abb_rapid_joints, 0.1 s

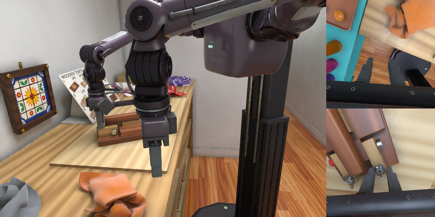R joints 88 31 -105 72 -74 3 150, 566 -200 920, 0 0 -100, 31 95 0, 23. L joints 113 56 -122 96 -76 11 115, 495 333 1009, 0 0 -100, -23 -97 0, 31. Torso joints 796. Base. Camera 615 736 1279, -31 -89 -32, -94 34 -4
T_ROB_R: MoveAbsJ [88.0,31.1,-104.9,72.5,-73.9,2.8,150.0], vmax, fine, tool0;
T_ROB_R: g_MoveTo 23.1;
T_ROB_L: MoveAbsJ [113.1,56.0,-122.3,96.0,-75.7,11.2,114.6], vmax, fine, tool0;
T_ROB_L: g_MoveTo 30.5;
Set_torso [796.5];
Set_base [0.0,0.0,0.0];

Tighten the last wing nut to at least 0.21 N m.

T_ROB_R: MoveAbsJ [94.4,30.9,-111.4,75.3,-72.0,8.2,125.5], vmax, fine, tool0;
T_ROB_L: MoveAbsJ [113.4,56.1,-122.0,96.1,-76.3,11.4,114.6], vmax, fine, tool0;
Set_torso [792.9];
Set_base [0.1,0.0,0.0];
